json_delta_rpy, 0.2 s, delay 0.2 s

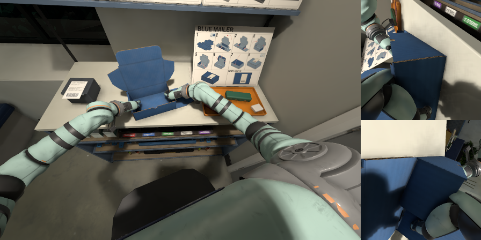R 588 -170 34, 87 9 -48, -14 99 -8, 0, tips 13 34 104, 18 44 106, 5 43 105. L 568 34 25, 70 2 -72, -3 100 0, 14, tips 10 -27 101, 18 -53 103, 3 -55 103. Base. Camera 134 -28 530, 46 -23 -86, -37 -93 6

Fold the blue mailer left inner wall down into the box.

{"left": {"position": {"x": 0.3, "y": 0.6, "z": 30.9}, "rotation": {"roll": -1.5, "pitch": 5.9, "yaw": -0.5}, "grip": 0.17}}
